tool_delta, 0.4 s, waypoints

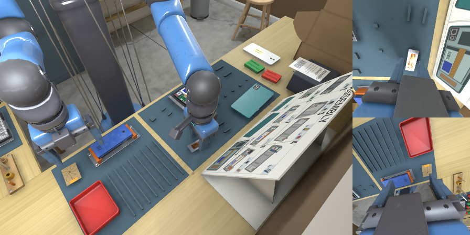R -260 445 244, 0 100 0, -84 0 -55, 94. L 44 549 324, 0 100 1, 51 1 -86, 37. Base. Camera 581, -4 80 60, 100 4 0

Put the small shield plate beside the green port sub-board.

R500500500 L501501515499500501500 B500500500
